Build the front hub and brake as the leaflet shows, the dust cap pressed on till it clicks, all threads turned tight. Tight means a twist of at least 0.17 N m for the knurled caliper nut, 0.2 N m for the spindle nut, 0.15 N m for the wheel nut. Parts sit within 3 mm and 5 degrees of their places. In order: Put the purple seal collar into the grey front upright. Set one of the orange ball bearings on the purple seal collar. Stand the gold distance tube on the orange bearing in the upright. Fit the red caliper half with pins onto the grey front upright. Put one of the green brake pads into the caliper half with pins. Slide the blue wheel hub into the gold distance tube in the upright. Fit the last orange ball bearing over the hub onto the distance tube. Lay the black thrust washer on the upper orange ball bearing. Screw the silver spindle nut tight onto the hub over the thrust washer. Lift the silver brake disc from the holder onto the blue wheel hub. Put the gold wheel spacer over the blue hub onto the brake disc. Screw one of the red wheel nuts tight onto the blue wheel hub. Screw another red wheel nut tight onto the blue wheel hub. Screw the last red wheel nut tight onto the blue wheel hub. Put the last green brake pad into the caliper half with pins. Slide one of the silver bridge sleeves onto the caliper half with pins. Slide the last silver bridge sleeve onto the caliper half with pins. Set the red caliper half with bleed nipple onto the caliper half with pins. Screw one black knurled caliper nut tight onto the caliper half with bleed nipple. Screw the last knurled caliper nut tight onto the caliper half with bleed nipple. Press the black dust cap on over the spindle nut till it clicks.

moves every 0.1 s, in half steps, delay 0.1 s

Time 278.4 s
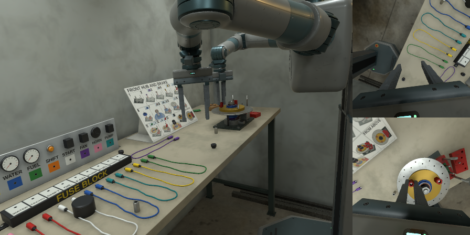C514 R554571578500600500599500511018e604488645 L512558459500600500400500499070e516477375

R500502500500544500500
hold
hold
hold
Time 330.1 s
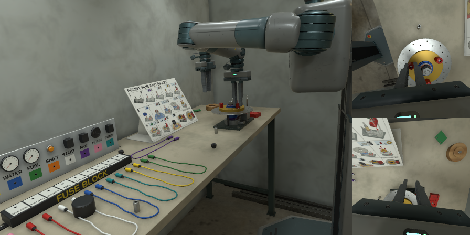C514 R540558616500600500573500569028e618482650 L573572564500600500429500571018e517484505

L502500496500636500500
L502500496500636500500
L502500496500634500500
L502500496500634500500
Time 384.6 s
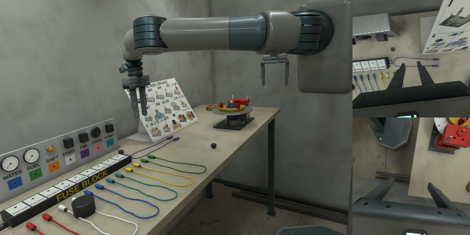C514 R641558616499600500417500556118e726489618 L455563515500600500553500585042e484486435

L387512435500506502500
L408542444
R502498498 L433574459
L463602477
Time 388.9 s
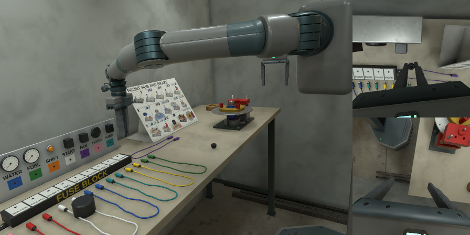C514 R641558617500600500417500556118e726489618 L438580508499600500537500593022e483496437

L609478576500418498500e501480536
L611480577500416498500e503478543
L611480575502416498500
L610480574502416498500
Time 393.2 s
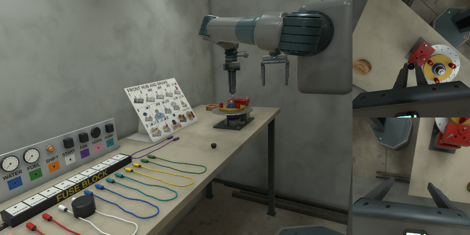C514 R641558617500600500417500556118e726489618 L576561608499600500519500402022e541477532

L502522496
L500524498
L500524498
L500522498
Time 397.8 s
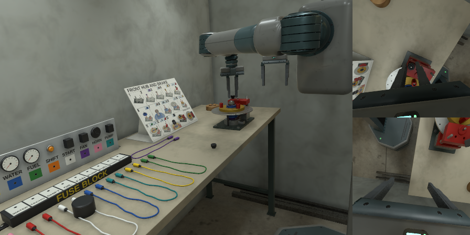C514 R641558617500600500417500556118e726489618 L577569608500600500600500496030e539493532

L501498496502364500500
L501496496500364500500
L501498496500364498500
L500498498500366500500
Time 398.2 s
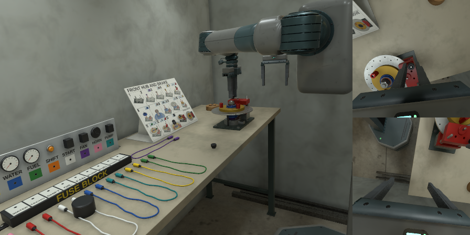C514 R641558617500600500417500556118e726489618 L577569608500600500563500578030e538492532

L500498498500366500500
L500496498500364500500
L501496496500364500500
L499496496500364500500
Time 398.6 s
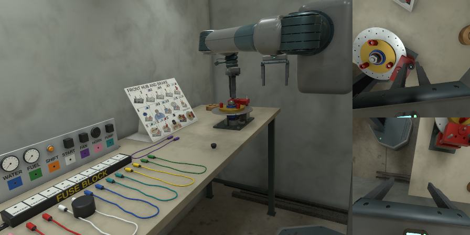C514 R641558617500600500417500556118e726489618 L577569608500600500485500599030e539491532

L499498496500366500500
L500498498502366500500e506490503
L500498498502364500500
L501496496500364500500
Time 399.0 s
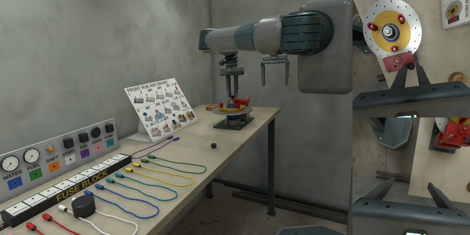C514 R641558617500600500417500556118e726489618 L576568608500600499423501564030e539489532

L501498496500364500500
L501498496500364500500
L500498498500366500500
L500496498500366500500
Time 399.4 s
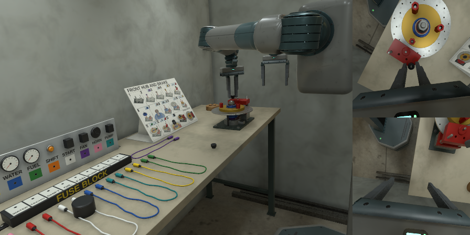C514 R641558617500600500417500556118e726489618 L577568608500600500403500476030e539487532

L501496496500364500500
L501498496500364500500
L501498496500366500500e512482503
L500498498500394500500
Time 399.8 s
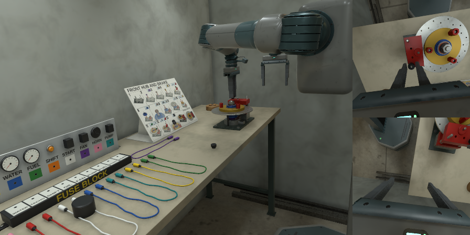C514 R641558617500600500417500556118e726489618 L577568608500600500453500412030e540485532

L500496498500438500500
hold
hold
L499498496
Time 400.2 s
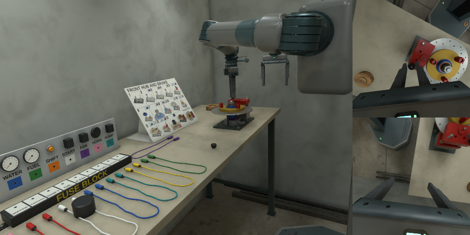C514 R641558617500600500417500556118e726489618 L577568608500600500498500400030e541482533

L499498496500500500470
hold
hold
hold
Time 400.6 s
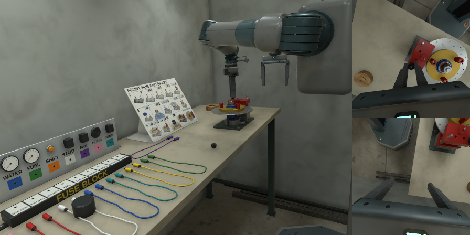C514 R641558617500600500417500556118e726489618 L577568608500600500499500400022e541482533

hold
L500498498500530500500
L500498498500574500500
L500498498500612500500
L500498498502630500500
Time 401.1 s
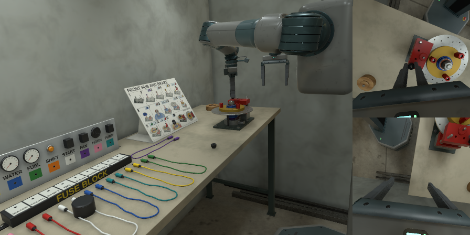C514 R641558617500600500417500556118e726489618 L577568608500600500481500402022e541483533

L500498498502636500500
L500498498500636500500
L500498498500636500500
L500498498502636500500
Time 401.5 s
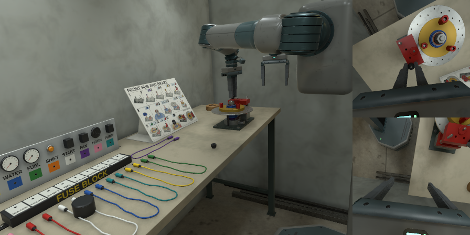C514 R641558617500600500417500556118e726489618 L577568608500600500416500446022e540486533

L500498498502636500500
L500498498500634500500
L500498498500634500500
L500498498500636498500
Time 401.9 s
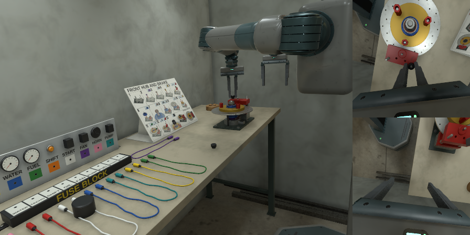C514 R641558617500600500417500556118e726489618 L577568608500600500403500525022e539488532

L500498498500636498500
L500498498500636498500
L500498498500636498500
L500498498500636500500
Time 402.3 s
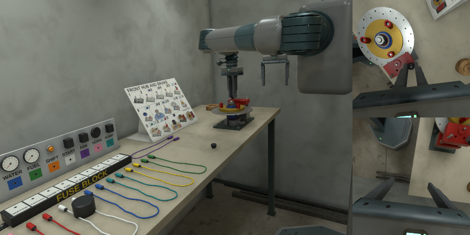C514 R641558617500600500417500556118e726489618 L576568608500600500445500583022e539490532

L500498498500636500500
L500498498500636500500
L500498498500636500500
L500498498500636500500
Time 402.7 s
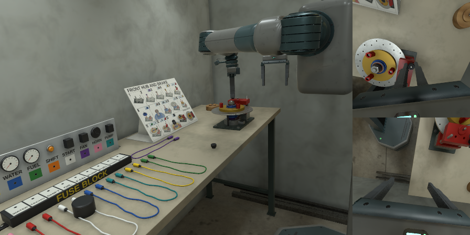C514 R641558617500600500417500556118e726489618 L576568608500600500535500594022e538492532

L500498498500636500500
L500498498500634500500
L500498498500634500500
L500498498500634500500
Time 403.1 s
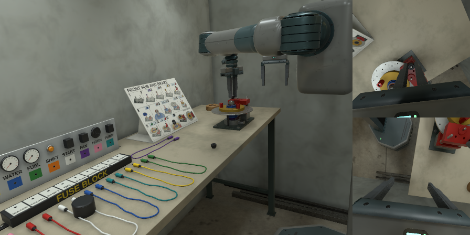C514 R641558617500600500417500556118e726489618 L577569608500600500593500538022e538493532

L500498498500608500500
L500498498500562500500
L500498498500524500500
hold
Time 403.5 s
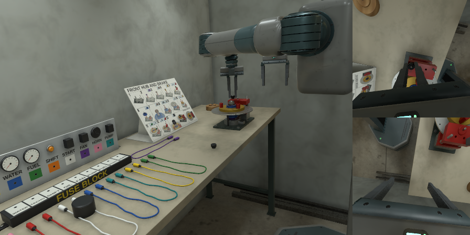C514 R641558617500600500417500556118e726489618 L577569608500600500596500473022e538494532

hold
L500498498500500500510
L500498498500500500508
hold
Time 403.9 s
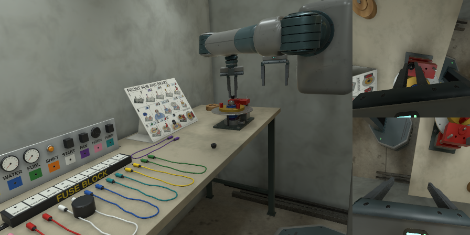C514 R641558617500600500417500556118e726489618 L577569608500600500595500470024e538494532

hold
L501498496500498500500
L501498496500470500500
L501498496500426500500
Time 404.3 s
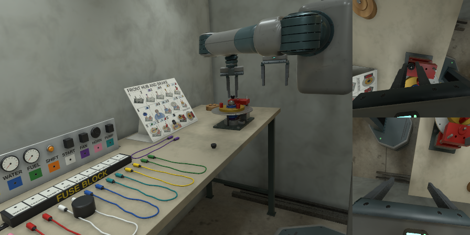C514 R641558617500600500417500556118e726489618 L577569608500600500596500471030e539494532

L501498496500388500500
L501498496500370500500
L501496496500366500500
L501496496502366500500
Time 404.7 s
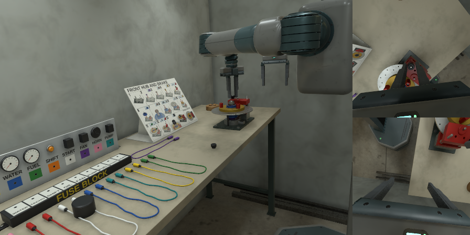C514 R641558617500600500417500556118e726489618 L577569608500600500597500526030e539493532

L501498496502366500500e504492502
L498498498500364500500
L498498498500364500500
L500498498500364500500
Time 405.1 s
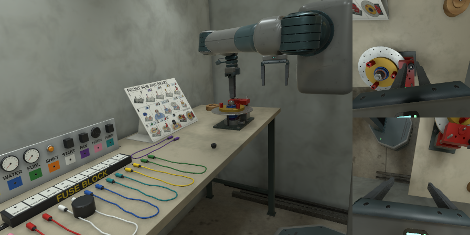C514 R641558617500600500417500556118e726489618 L577569608500600500546500589030e538492532

L501498496500366500500
L501496496500366500500
L501496496500366500500
L501498496502364500500
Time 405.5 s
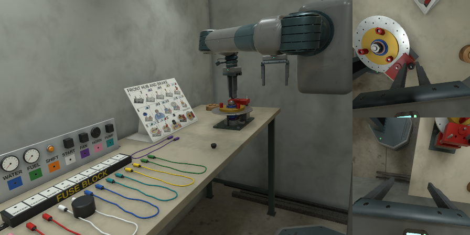C514 R641558617500600500417500556118e726489618 L577569608500600499466500594030e539490532

L501498496502364500500
L500498498500364500500
L500498498500366500500e510488503
L500498498500366500500
